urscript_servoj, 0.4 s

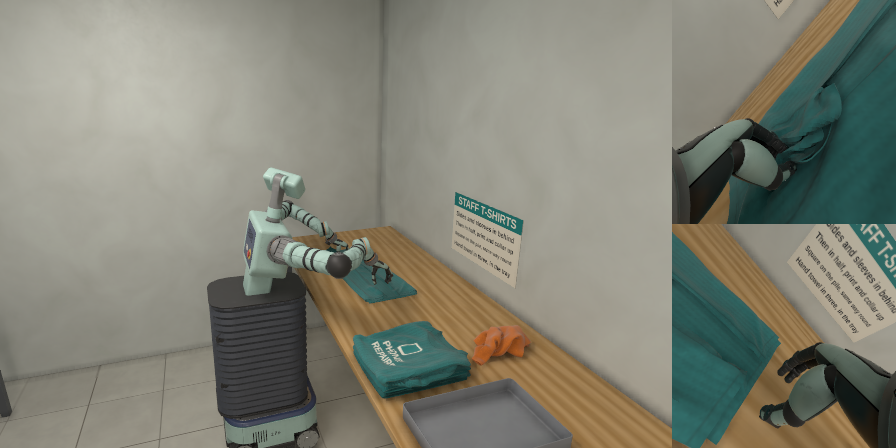R joints 73 89 -59 130 81 -78 91, 498 -269 102, 0 0 -100, 100 -1 0, 42, tips 12 12 105, 18 66 105, 3 67 105. L joints 60 81 -61 130 58 -76 99, 493 250 17, 6 0 -100, -100 1 -6, 0, tips 14 -37 101, 17 -50 104, 3 -50 103. Torso joints 165. Base. Camera -223 -1945 960, 28 91 -31, 95 -30 -1
servoj([1.2686, 1.5569, -1.0343, 2.2628, 1.4097, -1.3622, 1.5832]) # right
rq_move(124) # right
set_thumb([0.012, 0.012, 0.105]) # right
set_index([0.018, 0.066, 0.105]) # right
set_middle([0.003, 0.067, 0.105]) # right
servoj([1.0450, 1.4054, -1.0716, 2.2684, 1.0054, -1.3239, 1.7314]) # left
rq_move(255) # left
set_thumb([0.014, -0.037, 0.101]) # left
set_index([0.017, -0.050, 0.104]) # left
set_middle([0.003, -0.050, 0.103]) # left
set_torso([0.165])
set_base([0.000, 0.000, 0.0000])

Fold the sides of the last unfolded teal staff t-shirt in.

set_middle([0.003, 0.066, 0.105]) # right
servoj([1.0420, 1.4083, -1.0717, 2.2739, 1.0035, -1.3248, 1.7346]) # left
set_thumb([0.015, -0.048, 0.097]) # left
set_index([0.017, -0.039, 0.100]) # left
set_middle([0.004, -0.045, 0.103]) # left
set_base([0.000, 0.000, 0.0001])
